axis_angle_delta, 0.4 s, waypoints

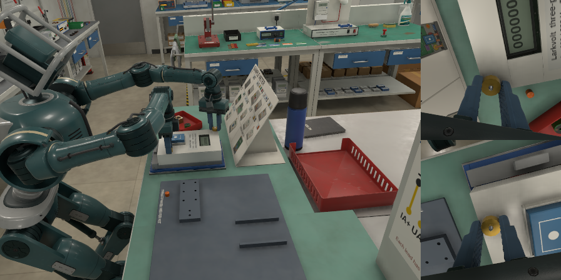R 418 -2 95, -1 0 -100, 14 99 0, 23. L 614 116 95, 1 0 -100, -84 55 -1, 23. Base. Camera 418 -1020 710, 13 85 -51, 98 -18 -5

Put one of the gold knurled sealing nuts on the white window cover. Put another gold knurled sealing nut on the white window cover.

right position: 0.2 0.1 -0.2; rotation: 0.00 -0.01 -1.00 51.6; gripper: 0.0
left position: 0.0 0.0 -0.2; rotation: 0.01 0.01 -1.00 51.4; gripper: 0.0
base: 0.0 0.0 0.0
